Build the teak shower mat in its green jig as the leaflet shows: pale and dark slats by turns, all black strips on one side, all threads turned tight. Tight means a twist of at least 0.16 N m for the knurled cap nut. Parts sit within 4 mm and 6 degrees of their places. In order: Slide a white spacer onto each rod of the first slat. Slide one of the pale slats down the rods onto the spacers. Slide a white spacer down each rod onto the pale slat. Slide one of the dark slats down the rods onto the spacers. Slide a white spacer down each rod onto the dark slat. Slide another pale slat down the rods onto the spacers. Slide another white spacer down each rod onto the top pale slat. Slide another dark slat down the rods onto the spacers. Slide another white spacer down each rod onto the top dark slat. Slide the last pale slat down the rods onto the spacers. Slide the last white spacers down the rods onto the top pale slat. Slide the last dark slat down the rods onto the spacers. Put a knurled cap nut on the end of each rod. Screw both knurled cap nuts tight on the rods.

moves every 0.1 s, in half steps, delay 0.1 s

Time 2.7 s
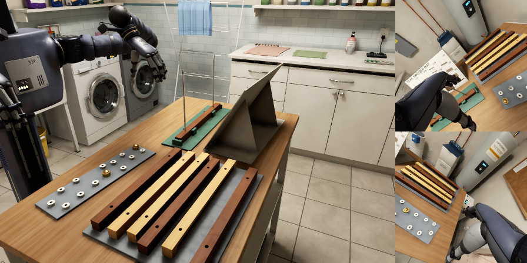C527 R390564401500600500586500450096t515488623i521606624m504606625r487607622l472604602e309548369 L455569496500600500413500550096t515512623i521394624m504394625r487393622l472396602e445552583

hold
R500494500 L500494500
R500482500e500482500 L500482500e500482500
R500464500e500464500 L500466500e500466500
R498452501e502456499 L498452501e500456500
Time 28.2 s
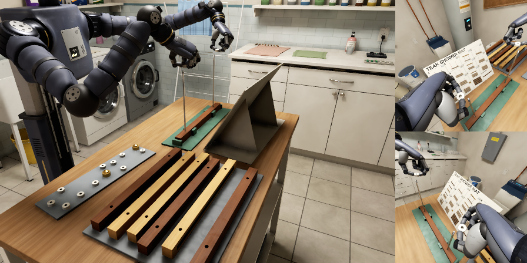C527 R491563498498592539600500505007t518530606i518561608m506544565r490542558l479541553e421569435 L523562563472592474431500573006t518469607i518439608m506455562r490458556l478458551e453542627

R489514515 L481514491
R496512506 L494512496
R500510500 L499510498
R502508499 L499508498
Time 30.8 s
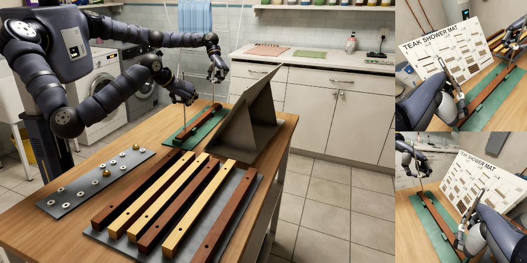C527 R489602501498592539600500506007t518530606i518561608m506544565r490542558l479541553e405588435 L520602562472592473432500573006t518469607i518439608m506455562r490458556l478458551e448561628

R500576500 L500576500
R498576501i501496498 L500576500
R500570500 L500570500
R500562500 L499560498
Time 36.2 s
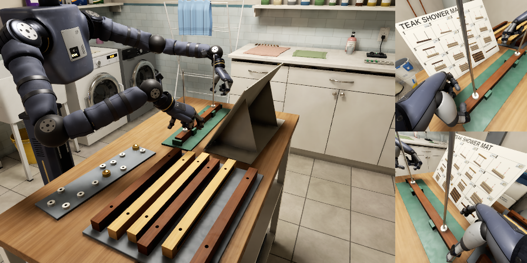C527 R489614487498593538600500504085t515495624i523594625m506598625r490541566l479539559e396588428 L525613572471592473433501574019t517477606i517429608m506457574r490460566l479461560e447563629

R479478439491508499500t500506500i501488500m500488500 L435452557495510498500
R480478430489510500500t500501498i500487500m500488500 L431446552493510499500
R485482426490512502500t500502498i500488500m500488500 L428438536491508499500
R490486424492512501500t500510500i500495500m500488500e475472465 L429434516491508499500e449472564
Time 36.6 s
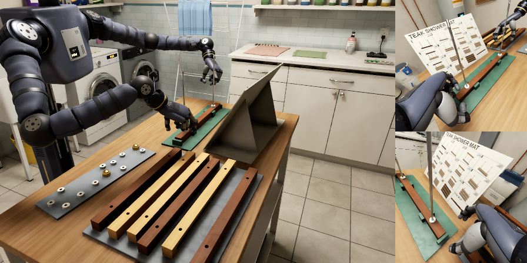C527 R485610473501595531600500497061t515504624i524578625m506583625r490541566l479539559e390584421 L510602584472591471438506578019t517477606i517429608m506457574r490460566l479461560e435561646

R497492424492514501500t500512500i500495500m500495500 L435432490493506499500
R504496420490516502500t500511500m500495500 L442430463493504499500
R511502422490518502500i499500500m500499500 L452434442493502499500
R518504423492518501500t500508499i499495499m500493499l500500499 L463440426493500499500
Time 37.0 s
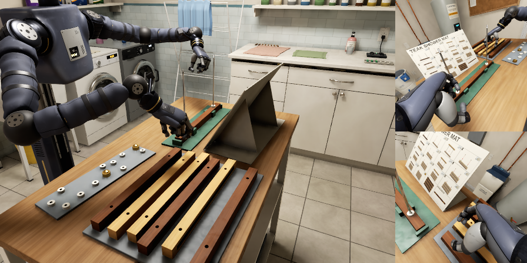C527 R484608455503597524599501486041t515516624i524572625m506574625r490541566l479539559e386579416 L496587579473590467441511580019t517477606i517429608m506457574r490460566l479461560e429555654

R524508427492518501500t500502500i500499500m500498500l500500501 L471446419494500500500
R527512428492520501500t500505500i500498500m500498500l500500501 L474452416494500500500
R529514430492518501500t501517497i500493499m500493498r500500498l500500498 L479454411493500499500
R532512431492518501500t500503500i500499500m500499500r500499500l500500499 L482458410495502498500e539494464
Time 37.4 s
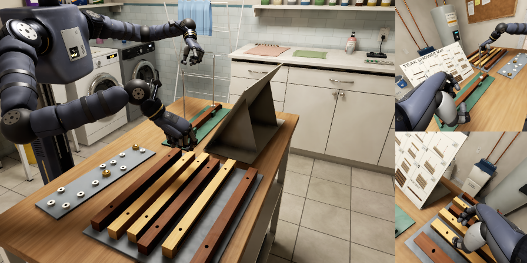C527 R490611439505598518596501472033t515522624i523570625m506570625r490541566l479539560e388578415 L490575561473589463441515579019t517477606i517429608m506457574r490460566l479461560e434555650

R533510432490516502500t500497501i501503501m500503501r500500501l500500501 L487460406495506498500e546494455
R532510431491514504500l500500501 L491464404493508499500e549498445
R534508430491512504500 L495468403493510499500
R535506432488512503500 L497472404493510499500
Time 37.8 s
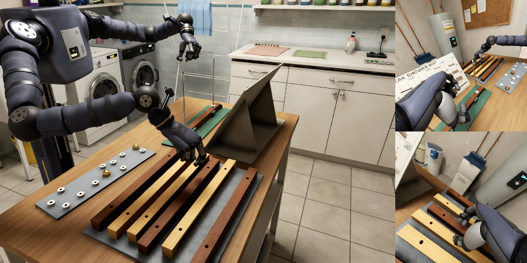C527 R497613423504599512592501461033t515523625i524571626m506571625r490540566l478539560e394576417 L487566540473588461445519581019t517477606i517429608m506457574r490460566l479461560e445554638

R534504434488510503500 L501476402493512499500
R531500440489506505500 L504480405493514499500
R527500450491504504500 L506484413495514498500
R521500461492504501500 L505488429495512498500
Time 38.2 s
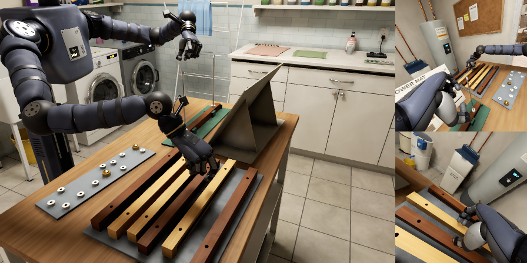C527 R504614408501600504589501455033t515523625i524571626m506571626r490540566l478539559e402572420 L488561519469586459454524585019t517477606i517429608m506457574r490460566l479461560e454554620

R514498475494502500500 L504490451496508500500
R507498486496502502500 L502494473497504499500
L500498489
R500498500
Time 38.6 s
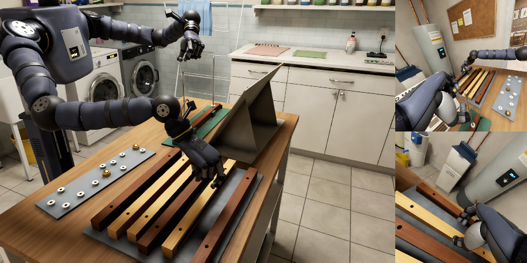C527 R507614403500600500589500454033t515523625i524571626m506571626r490540566l478539559e405571421 L488560509467585460459526587019t517477606i517429608m506457574r490460566l479461560e457554613

hold
L500500500
hold
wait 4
L498500501
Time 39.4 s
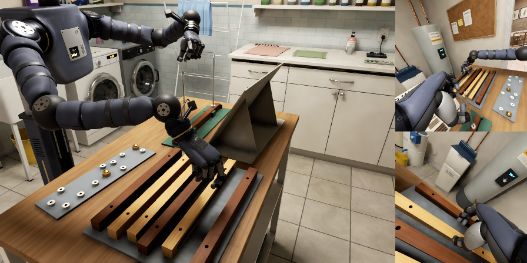C527 R507614403500600500589500453033t515523625i524571626m506571626r490540566l478539559e405571421 L488560509468585459459526587019t517477606i517429608m506457574r490460566l479461560e457554613

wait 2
R501510502
R500524500
R500538500
R502544499
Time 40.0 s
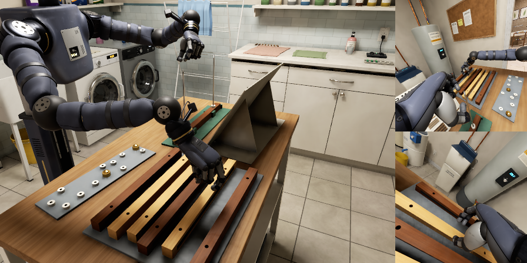C527 R507617403500600500588500453033t515523625i524571626m506571626r490540566l478539559e405573423 L488560509468585459459526587019t517477606i517429608m506457574r490460566l479461560e456554613

R500538500
R500528500
R500520500
R502516499
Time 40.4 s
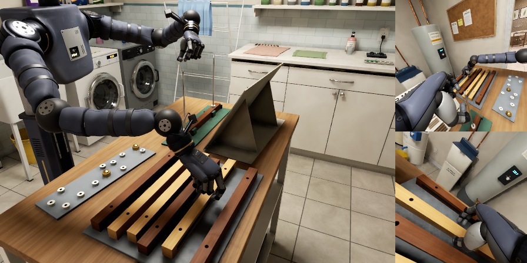C527 R507625403500600500588500453033t515523625i524571626m506571626r490540566l478539559e406575424 L488560509468585459459526587019t517477606i517429608m506457574r490460566l479461560e456554613

hold
hold
hold
hold
Rt500507500i500493500m500495500
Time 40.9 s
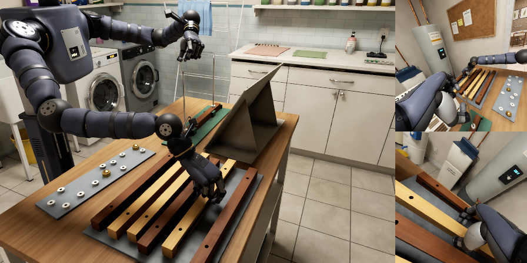C527 R507627403500600500589500453033t515523625i524571626m506571626r490540566l478539559e406575425 L488560509468585459459526587019t517477606i517429608m506457574r490460566l479461560e456554613

hold
Rt500502500i500493500m500494500
Rt500500499i499498499m500494499
Rt500504499i499496499m500499499
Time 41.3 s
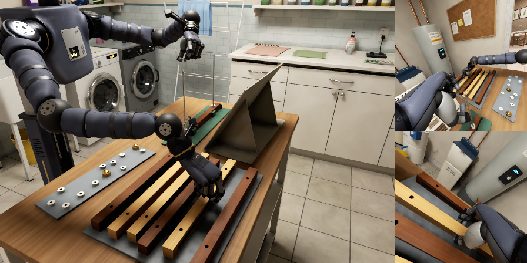C527 R507626403500600500588500453026t515525625i524566626m506566626r490540566l478539559e406575425 L488560509468585459459526587019t517477606i517429608m506457574r490460566l479461560e456554613

Rt501520494i499491497m500494497r500500498l501500499
Rt503534488i498485495m499488495r500500497l501500497
Rt505541481i497479492m499483492
Rt505540482r500500497l501500497
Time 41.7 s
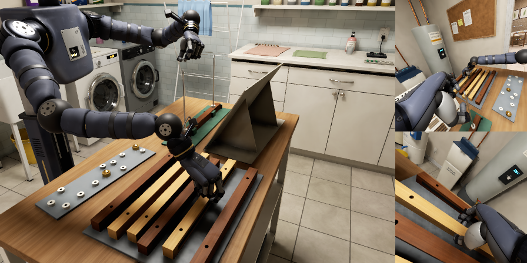C527 R507627403500600500588500453022t515528624i524565626m506565625r490540564l479539557e406575425 L488560509468585459459526587019t517477606i517429608m506457574r490460566l479461560e456554613

Rm499482492r500500497
Rr500500497l500500498
Rr500500497l500500498
hold
Rl501499500
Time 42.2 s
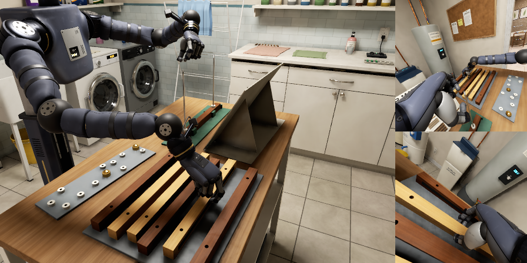C527 R507627403500600500588500453021t515528624i524565626m506565625r491540559l479538554e406575425 L488560509468585459459526587019t517477606i517429608m506457574r490460566l479461560e456554613

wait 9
R500484500
R500466500
R498448501
R497438503500498500500
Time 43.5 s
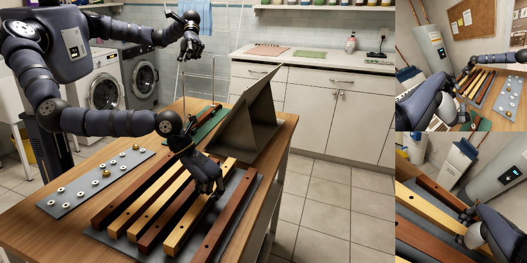C527 R507622403500600500588500453021t515528624i524565626m506565625r491540559l479538554e406573423 L488560509468585459459526587019t517477606i517429608m506457574r490460566l479461560e456554613

R493432509500486500500e490476476
R487432516500472500500e482476471 Le499494503
R478438524500456500500e473480470
R472444533502442499500
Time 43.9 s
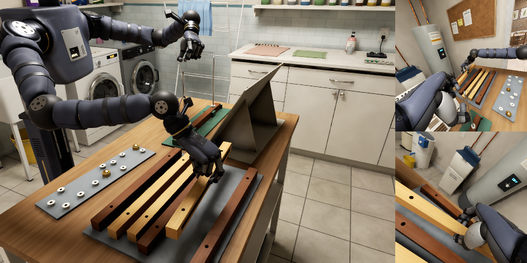C527 R506608405500600500595500467021t515528624i524565626m506565625r491540559l479538554e402569417 L488560509468585459459526587019t517477606i517429608m506457574r490460566l479461560e457554613

R468446537502436499500
R468446539500436500500
R470446538501436502500
R469446536501434502500
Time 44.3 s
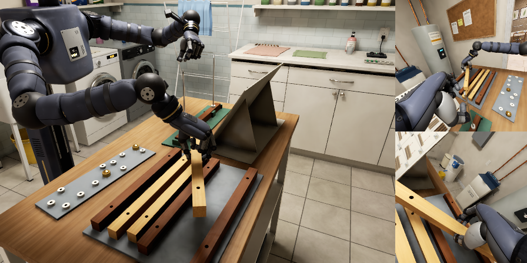C527 R499596413500600499599500514021t515528624i524565626m506565625r491540559l479538554e398565413 L488560509468585459459526587019t517477606i517429608m506457574r490460566l479461560e457554613

R470446538502434499500
R470446538502436499500
R468444537501436502500
R468444539501434502500
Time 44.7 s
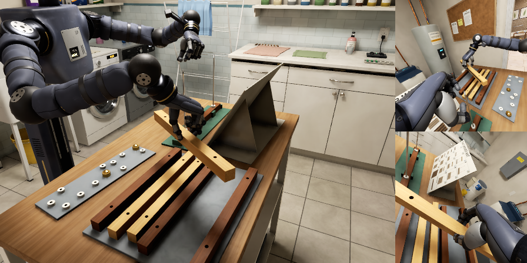C527 R492584421501600499580500560021t515528624i524565626m506565625r491540559l479538554e401560413 L488560509468585459459526587019t517477606i517429608m506457574r490460566l479461560e457554613

R471446540503434501500
R470446538501434502500
R470446538500434500500
R468446539501436502500e531460513
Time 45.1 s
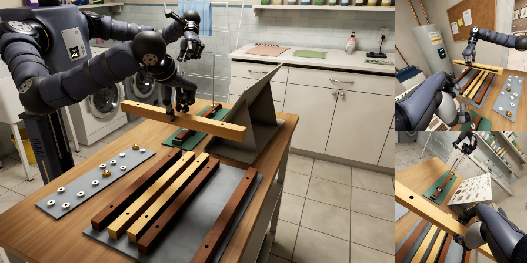C527 R485573430501600500542500591021t515528624i524565626m506565625r491540559l479538554e408554416 L488560509468585459459526587019t517477606i517429608m506457574r490460566l479461560e457554613

R468446539501436502500e526444506
R470446538501436502500e525438507
R469448536501438502500e525438509
R473450535501442502500e514434507
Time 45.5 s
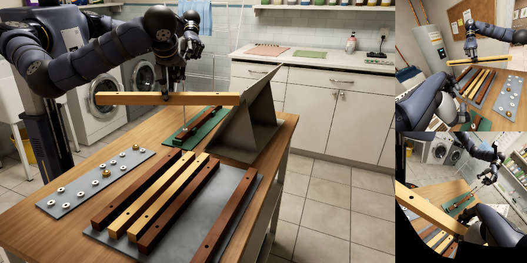C527 R479561438500600500494500600021t515528624i524565626m506565625r491540559l479538554e413542417 L488560509468585459459526587019t517477606i517429608m506457574r490460566l479461560e457554613

R476456531500448500500e508424503 Le500500500
R478462526500456500500e499422503
R484472519501468502500e500436506
R489482511501480502500e500460506
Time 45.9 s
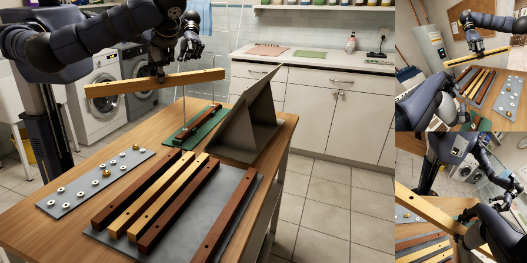C527 R474552444500600500458501591021t515528624i524565626m506565625r491540559l479538554e414526418 L488560509468585459459526587019t517477606i517429608m506457574r490460566l479461560e457554613

R496490506e502480504
Re498494501
hold
R497500499500500500500
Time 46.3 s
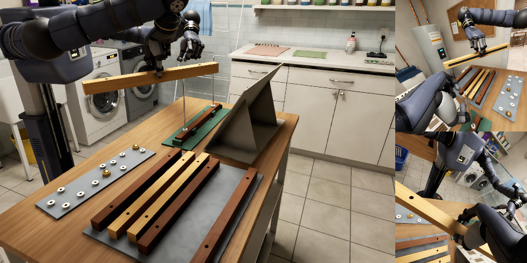C527 R473551445500600500453500588021t515528624i524565626m506565625r491540559l479538554e414524418 L488560509468585459459526587019t517477606i517429608m506457574r490460566l479461560e457554613

R498498501
B500500505
B500500516
B500500530
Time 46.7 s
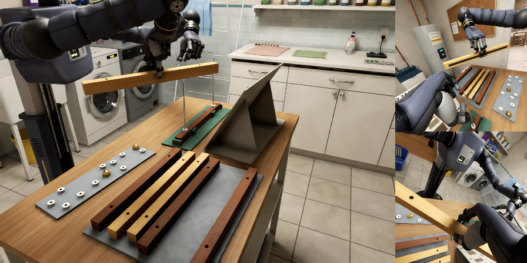C527 R474551446500600500452500588021t515528624i524565626m506565625r491540559l479538554e416524420 L488560510468585459458526587019t517477606i517429608m506457574r490460566l479461560e455554615

R502498506 L500500506 B500500543
L501500508 B500500553
B500500562
R499498503500498500500 L499498503 B500500568
